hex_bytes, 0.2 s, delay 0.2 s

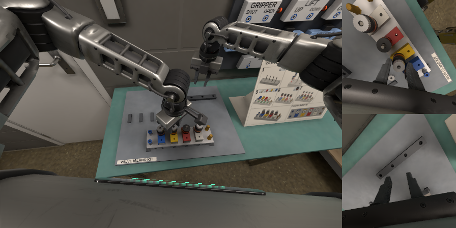R 138 366 412, 0 100 0, 93 0 -36, 34. L 10 396 197, 0 100 0, -72 0 -70, 34. Base. Head 4 57. Camera 1330, 0 84 54, 100 0 0

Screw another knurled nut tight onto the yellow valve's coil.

800800800800800800AFD8008008007FC802250B05800800800800800
